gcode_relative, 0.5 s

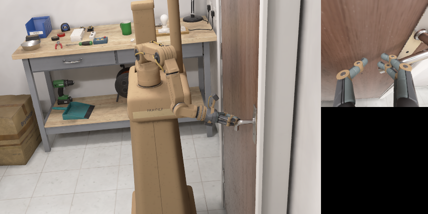R 375 332 974, 8 96 -28, 99 -4 15, 23, tips 0 -22 122, 10 20 123, -10 12 121. Camera 1783 53 1754, -90 -1 -44, 3 100 -9

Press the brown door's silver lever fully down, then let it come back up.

G91 G1 X-10.9 Y6.3 Z26.8 A0.6 B9.6 C-2.6 S38.2
M100 (middle) 0.0 6.6 -0.5
